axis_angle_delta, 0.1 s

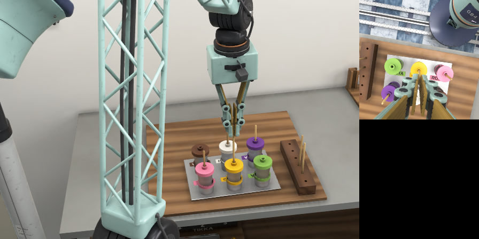R 497 -116 236, -3 -1 -100, -38 93 0, 4. Base. Camera -603 -329 1047, 78 26 -57, 27 -96 -7

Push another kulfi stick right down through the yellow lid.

position: 0.0 0.0 -2.7; rotation: 0.05 -1.00 0.04 0.1; gripper: 0.0
base: 0.0 0.0 0.0
